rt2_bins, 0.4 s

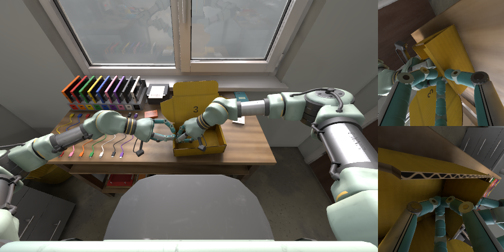R 461 46 26, 2 64 -77, 17 75 64, 0, tips 0 -6 147, 3 2 145, -7 2 146. L 451 72 78, 15 -86 -49, -3 49 -87, 15, tips 0 16 143, 13 -8 143, -13 -8 143. Base. Head 0 49. Camera 103 1 536, 65 0 -76, 0 -100 0

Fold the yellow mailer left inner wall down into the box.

0 128 131 127 128 128 128 255 128 111 139 148 141 145 108 139 145 128 128 128 128 128 128 251 128 124 127 123 131 126 133 131 126 128 128 128 128 128
